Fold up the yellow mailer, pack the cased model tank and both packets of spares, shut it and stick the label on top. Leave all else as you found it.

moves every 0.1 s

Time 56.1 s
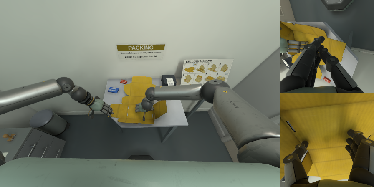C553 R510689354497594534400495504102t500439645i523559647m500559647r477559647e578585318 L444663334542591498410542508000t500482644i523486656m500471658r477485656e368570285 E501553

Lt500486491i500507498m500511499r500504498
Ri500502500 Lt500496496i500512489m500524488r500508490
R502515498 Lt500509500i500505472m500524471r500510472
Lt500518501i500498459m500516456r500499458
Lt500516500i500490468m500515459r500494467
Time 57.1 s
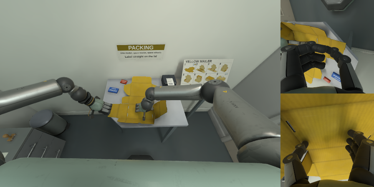C553 R510689354497594534400495504102t500439645i523559647m500559647r477559647e578585318 L444663334543590498410543509000t500501644i523489609m500487610r477489609e368570285 E501553

R502513498t500504500 L509524492499499492500t500501501m500501498
L514535487499498488500t500500501
L517541485498498486500
R502512498t500504501 L519539488499499489500t500499501m500501499e507520501
L522534493500499493500
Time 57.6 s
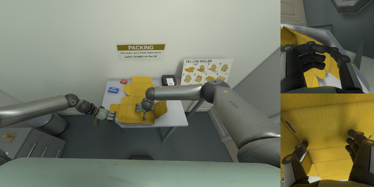C553 R510689354497594534400495504102t500439644i523559646m500559647r477559647e579585318 L453682327560580496420560505000t500501645i523489609m500488609r477489608e370580283 E501553

L521524502t500499500
L517515511
Rt500504502 L513502520
L509492526
L511484526
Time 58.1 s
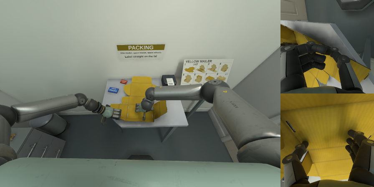C553 R510689354497594534400495505102t500439645i523559646m500559647r477559647e578585318 L460685336561579497421561505000t500501645i523489609m500489608r477489608e376585290 E501553

L517480522500500500500
L525482514t500498499
L531488506500500502500
L534493499500500504500
Ri500501501 L535498493500500506500t500497499
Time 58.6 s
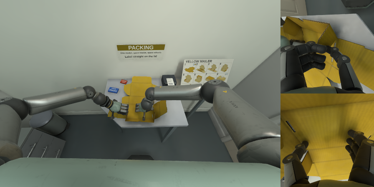C553 R510689354497594534400495505102t500439645i523559646m500559647r477559647e578585317 L475678340558581497419558505000t500501646i523489609m500489608r477489608e383586297 E501553

L532506487500500508500e519504517
L527512483501500511500t500497499
L519513483501500511500t500498499
L510512487500500509500
L501504497
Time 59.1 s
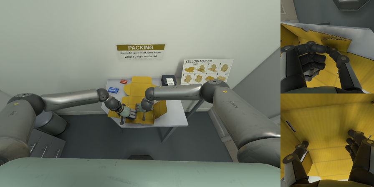C553 R510689354497594535400495505102t500440645i523560647m500559647r477559647e578585318 L484684333544590497410544506000t500498644i523489609m500489608r477489608e392589304 E501553

L495494508500500499500
L484487518500500493500t500501500
L473485523499500489500
L463489526499500487500t500502501
L455496526500500488500
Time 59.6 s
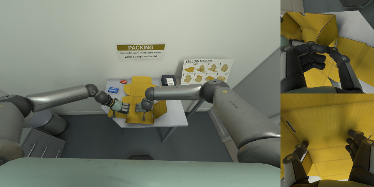C553 R510689354497594535400495505102t500440645i523559647m500559647r477559647e578585318 L471678343557582497418557505000t500499644i523489609m500489608r477489608e384585300 E501553

Ri500500501 L453499526501500492500
L454498526501500497500
L466498532508500502500
L480501540517499505500e498495500
L491503542522498506500e499499499
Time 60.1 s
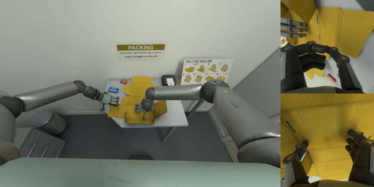C553 R510689354497594534400495505102t500439645i523559647m500559647r477559647e578585317 L453678361558581511419557514000t500499645i523489609m500489608r477489608e380582297 E501553

L497504539522498506500
L500503526516499504500
L501501511507499502500
hold
hold
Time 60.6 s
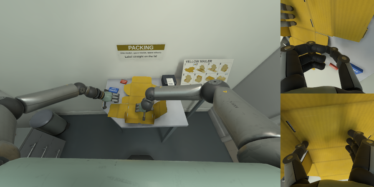C553 R510689354497594534400495505102t500439645i523559647m500559647r477559647e578585317 L453679371554580526416550523000t500499645i523489609m500489608r477489608e380583296 E501553

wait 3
L502501500
hold
L501501500
hold
hold
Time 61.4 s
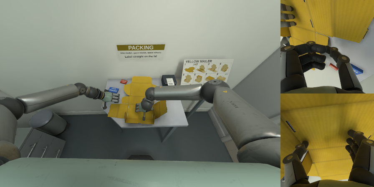C553 R510689354497594534400495505102t500439645i523559647m500559647r477559647e578585317 L453679371554580526416550523000t500499645i523489609m500489608r477489608e380583296 E501553

L503506513
L506513525500500501500
L511519531500500503500
Rt500504501 L513522528500499505500
L518517517501498504500
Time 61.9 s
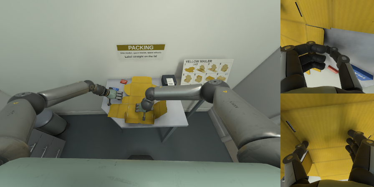C553 R510689353497594534400495505102t500439645i523559647m500559647r477559647e578585317 L457688383551582526414546522000t500499645i523489609m500489608r477489608e392588305 E501553

L520508504
Ri500499500 L516497492500501497500
L509488485500503493500
L505482480500503490500
L506480478499504490500
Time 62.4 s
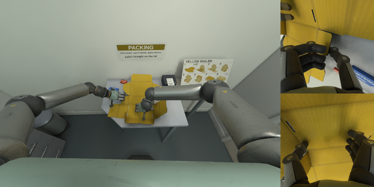C553 R510689354497594535400495505102t500439645i523559646m500559647r477559647e578585317 L464683377559577525420554525000t500501645i523489609m500489608r477489608e391589303 E501553

Rt500504501 L513484477499503494500e486494491
L521488479
L528493484498500500500
L532498490497499502500
L534503497495499505500t500498499
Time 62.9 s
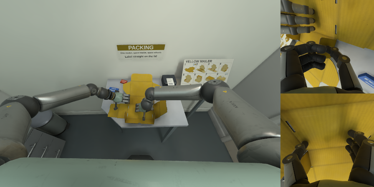C553 R510689354497594535400495505102t500439645i523559646m500559647r477559647e578585318 L476679368560577522420556523000t500501645i523489609m500489608r477489608e389588302 E501553

Ri500500502 L532508502493498508500
L527514507492497511500
L522517509493497512500
L513514507495498510500
Ri500499501 L503507504
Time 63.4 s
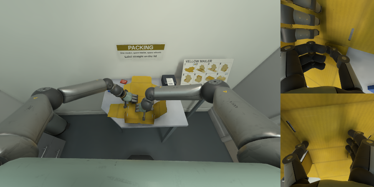C553 R510689353497594534400495505101t500440645i523560647m500559647r477559647e578585317 L486686371545588515411543514000t500499644i523489609m500489608r477489608e406590313 E501553

L494495498500501497500
L486485491502502490500
L476481486503503486500t500501500
L467482483503503487500t500501501e456492472
L460488483501502492500
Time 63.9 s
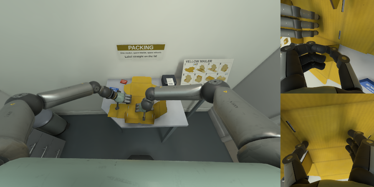C553 R510689354497594534400495505102t500439645i523559647m500559647r477559647e578585317 L475678365560578516420558519000t500499645i523489609m500489608r477489608e391588304 E501553

L457495484499500499500
Ri500499501 L453501482496499506500
L450504482493498511500
Ri500498501 L448507485491498515500
L449509488490498518500
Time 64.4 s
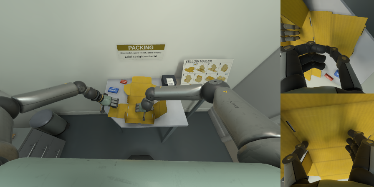C553 R510689354497594535400495504102t500439645i523559647m500559647r477559647e578585318 L448680356546588509411545511000t500500645i523489609m500489608r477489608e379581296 E501553

L450512494490498520500e506487513
L456514499490499519500
L472517501493500513500
Ri500498500 L488518500497500507500
L497515500
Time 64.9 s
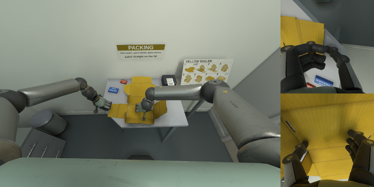C553 R510689354497594534400495505102t500439645i523559646m500559647r477559647e578585317 L431688355524597499403525506000t500500645i523489609m500489608r477489608e383579301 E501553

L500509501
L502505500
Lt500501500
Ri500499502
Lt500502501
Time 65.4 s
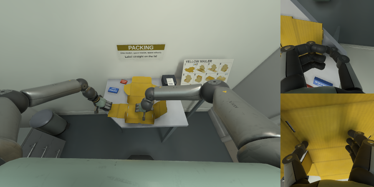C553 R510689354497594535400495505102t500439645i523559646m500559647r477559647e578585317 L431690355524597499403524506000t500498644i523489609m500489608r477489608e384580302 E501553

L502501499t500503501
L506501499
R502513497t500504502 L510501498t500503502
L512501498
L512500499
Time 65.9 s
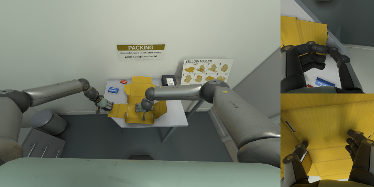C553 R510689354497594535400495505102t500439645i523559647m500559647r477559647e578585318 L434689355524597499403524506000t500500645i523489609m500489608r477489608e385580302 E501553

R503514498i500499501 L509496499
L509492499t500501501
L509485500
L510478501t500496498
Rt500505501 L514476500
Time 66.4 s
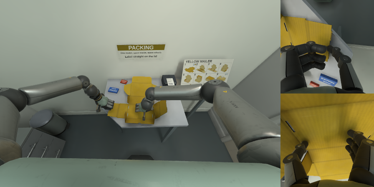C553 R510689354497594534400495505103t500438645i523558647m500559647r477559647e578585318 L437682355523597499403523506001t500508648i523489609m500489608r477489608e384578302 E501553

Ri500500501 L519476500
L524479500
L527484500t500491496
L526490500
Ri500501501 L522495499t500488495
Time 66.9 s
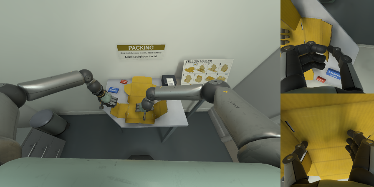C553 R511689354497594535400495505103t500438645i523558647m500559647r477559647e579585318 L446673355523597499403523506000t500506647i523489609m500489608r477489608e385575305 E501553

R501514497 L512499500t500488495
Rt500506501 L499501500t500489496
L480505501t500492497e491495493
Ri500501501 L464511502t500499500
L463523502t500504502
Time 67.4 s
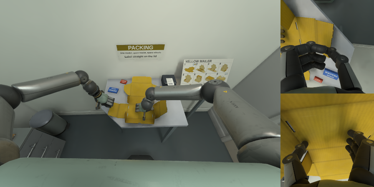C553 R510689354497594534400495504102t500439645i523559647m500559647r477559647e578585317 L437676355524597499403524506000t500494642i523489609m500489608r477489608e382574302 E501553

L471533501t500506503
L484524501
hold
hold
Ri500502501
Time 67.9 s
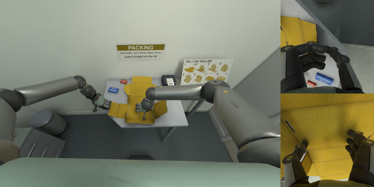C553 R510689354497594534400495504103t500439645i523559647m500559647r477559647e578585317 L431684355524597499403524506000t500499645i523489609m500489608r477489608e382577301 E501553

Ri500502500
hold
Rt500506502 L500500501
hold
hold
hold
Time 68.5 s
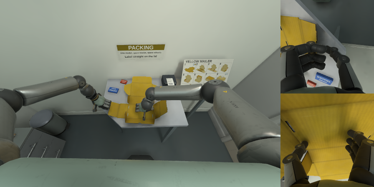C553 R510689354497594535400495505103t500438645i523558646m500559647r477559647e578585317 L431684355524597499403524506000t500500645i523489609m500489608r477489608e382577301 E501553

R501513497 L507506500500499498500
Ri500503501 L515512500499499496500
Rt500507501 L520512499499500495500
L522506500500500493500
L520496499500500490500
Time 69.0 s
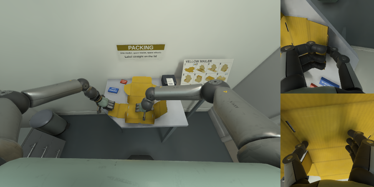C553 R510689354497594534400495505102t500439645i523559647m500559647r477559647e578585317 L440688355533594498406533505000t500500645i523489609m500489608r477489608e384581301 E501553

L516486499500500487500
L514475499499500483500
L516468499499500480500
L522464500499500483500
L530463499499500489500
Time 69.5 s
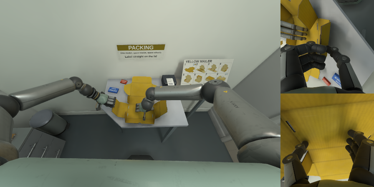C553 R511689354497594535400495504102t500439645i523559647m500559647r477559647e579585317 L451672354559581497420559504000t500501646i523489608m500489608r477489608e379580296 E501553

L539467499e501492504
L544474498500500498500t500498499
L550483498
L551492498
Rt500505502 L550500498t500498499
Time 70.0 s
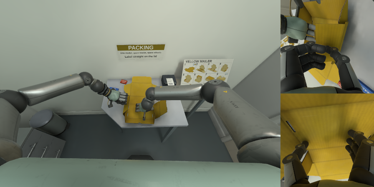C553 R510689354497594535400495504101t500440645i523560647m500559647r477559647e578585317 L475662353561579497421562504000t500500645i523489608m500489608r477489608e383580301 E501553

L544504498
L529498499500500502500t500499499
L513487499500500504500
L497473501501500507500
L484465501501500511500e496471507
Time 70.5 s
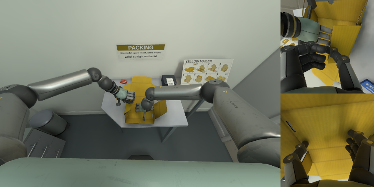C553 R510689354497594535400495504102t500439645i523559647m500559647r477559647e578585317 L483655352555583498417555505000t500499644i523489608m500489608r477489608e390579307 E501553

Rt500505501i500502500 L469466503502500512500
L458471504503500511500t500501501
L458479504503500508500
L465484504503500506500
Ri500501501 L481492502
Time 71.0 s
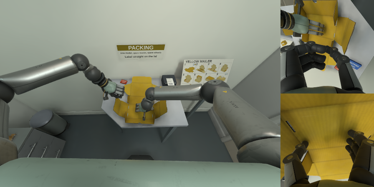C553 R510689354497594535400495504102t500439645i523559646m500559647r477559647e578585317 L464643354541591503409541507000t500500645i523489608m500489608r477489608e382567304 E501553

hold
Rt500505501
hold
Rt500504501 Lt500501501m500500501
Lt500511504i500497511m500497511r500496511
Lt500535508i500480531m500480531r500480531
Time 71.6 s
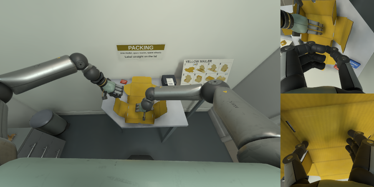C553 R510689354497594535400495504102t500439645i523559647m500559647r477559647e578585317 L463642354541591503409541507000t500502646i523488611m500488611r477488611e381566303 E501553

Lt500558504i500454537m500454537r500454537
Lt500557499i500445525m500445525r500445525
Lt500547492i500461508m500461508r500461508
L500500500t500529492
Li500492498m500492498r500492498
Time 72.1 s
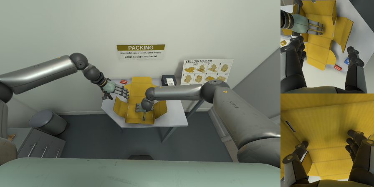C553 R510689354497594535400495504102t500439645i523559647m500559647r477559647e578585317 L463642354541591503409541507120t500569648i523431648m500431648r477431648e381566303 E501553

hold
L500501500t500501499i500500499m500500499r500501499
R501512496 L499503500500500501500t500496500i500504500m500505500r500505500
L498506501i500505500r500505500
L497510501500500502500t500496499i500505500m500505500r500505500
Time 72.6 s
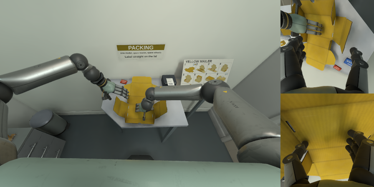C553 R510689354497594535400495504102t500439645i523559647m500559647r477559647e578585317 L463644354540591503409540507121t500571646i523432647m500432647r477432647e381566303 E501553

L495512500500500502500t500497499i500504500m500504500r500505500
L494512500500500502500t500497500i500504500m500504500r500505500
L495512500500500502500t500497500i500504500m500504500r500505500
L496512500500500502500t500496500i500504500m500504500r500505500
L496513500500500502500t500496500i500504500m500504500r500505500
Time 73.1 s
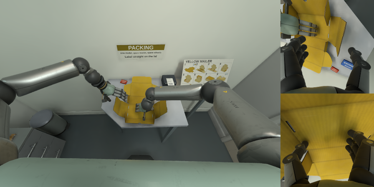C553 R510689354497594535400495504102t500439645i523559647m500559647r477559647e578585317 L460650354537593502407537507110t500566645i523439647m500439647r477440647e382569303 E501553

L497514501t500496500i500504500m500504500r500505500
L499516500t500496500i500504500m500504500r500505500
Rt500504501 L502519500501500498500t500496500i500504500m500504500r500505500
L504520500500500496500t500496500i500504500m500504500r500505500
L505521500500500496500t500496500i500504500m500505500r500505500e502509499
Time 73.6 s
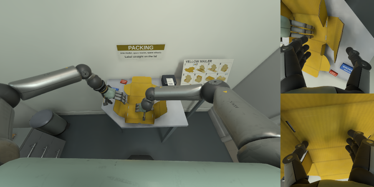C553 R510689354497594535400495504102t500439645i523559647m500559647r477559647e578585317 L460660355539592503408538507098t500560646i523444647m500444647r477448647e382573303 E501553

L506521499500500496500t500496500i500504500m500505500r500505500e503509500
L505520500500500497500t500496499i500504500m500505500r500505500
L505520500500500497500t500496499i500504500m500505500r500505500
L505519500t500496500i500504500m500505500r500505500
L505518499500500498500t500496500i500504500m500505500r500505500
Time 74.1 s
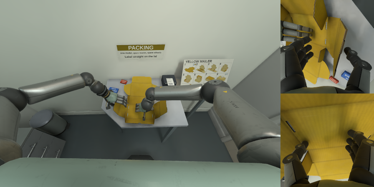C553 R510689354497594535400495504102t500439645i523559647m500559647r477559647e578585317 L462671354544590502410544507085t500555645i523450647m500452647r477455647e384578302 E501553

L506516500500500498500t500495500i500504500m500505500r500505500
L506515499500500498500t500495500i500505500m500505500r500505500
L507512500500500497500t500495500i500505500m500505500r500505500
L507510500500500497500t500495500i500505500m500505500r500505500
Ri500501500 L507507500500500497500t500495500i500505500m500505500r500505500
